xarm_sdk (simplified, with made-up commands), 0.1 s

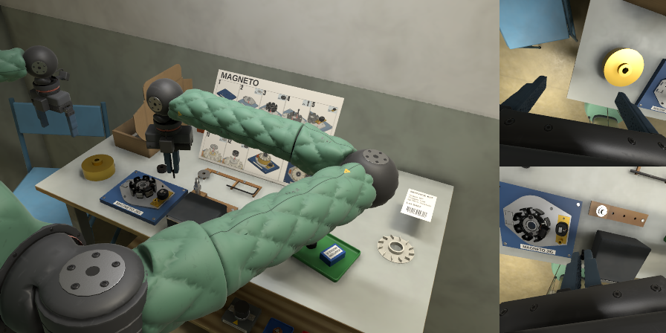R 589 14 151, 0 0 -100, 39 -92 0, 7. L 603 436 150, 0 0 -100, 0 -100 0, 110. Base. Camera -134 -546 818, 73 34 -59, 43 -90 2
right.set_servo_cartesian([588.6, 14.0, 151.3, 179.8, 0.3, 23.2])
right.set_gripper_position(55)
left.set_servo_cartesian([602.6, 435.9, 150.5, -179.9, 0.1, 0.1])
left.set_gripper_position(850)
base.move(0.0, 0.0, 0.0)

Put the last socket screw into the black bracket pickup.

right.set_servo_cartesian([575.6, 40.5, 142.0, 180.1, 0.0, 47.7])
right.set_gripper_position(2)
left.set_servo_cartesian([602.7, 436.4, 150.3, -179.9, 0.1, 0.1])
